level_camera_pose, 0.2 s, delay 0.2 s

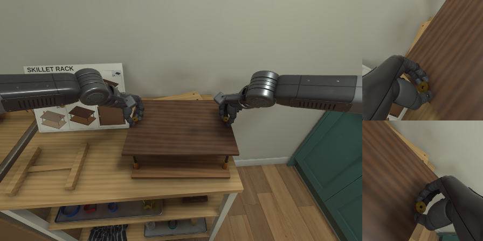R 165 437 461, 0 100 0, -20 0 98, 18, tips 13 30 125, 24 63 126, 7 63 125, -10 42 57, -22 40 52. L -168 437 459, -1 100 0, -43 0 -90, 17, tips 17 -31 124, 24 -62 125, 6 -64 125, -10 -40 59, -21 -41 54. Base. Head 0 44. Camera 1128, 0 69 72, 100 0 0
R541609365500600500480500598018t500500500i500500500m500500500r500500500l500500500 L458609365499600500457500410017t500500500i500500500m500500500r500500500l500500500 B500500500 E500500

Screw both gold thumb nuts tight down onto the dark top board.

R541609366500600500548500588004t505511497i499494498m500498499r500500499l500501499 L458609365500600500418500442002t497487496i499503499m500508497r500498497l500499498
